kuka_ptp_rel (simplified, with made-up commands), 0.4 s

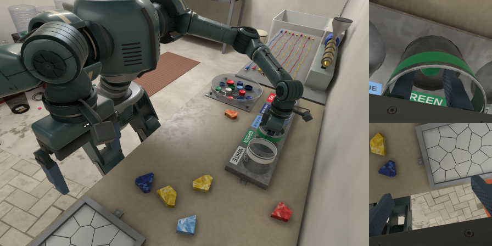R joints 110 88 -86 125 -75 109 -141, 305 -373 256, 0 0 -100, 1 -100 0, 110. L joints 79 27 -90 72 83 -82 49, 553 153 44, 0 -1 -100, 6 -100 1, 37. Torso joints 393. Base. Camera 571 -520 585, -37 68 -64, 85 53 7

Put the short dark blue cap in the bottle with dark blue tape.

L: PTP_REL {A1 2.20, A2 0.65, A3 1.32, A4 1.54, A5 1.09, A6 -2.89, A7 0.58}
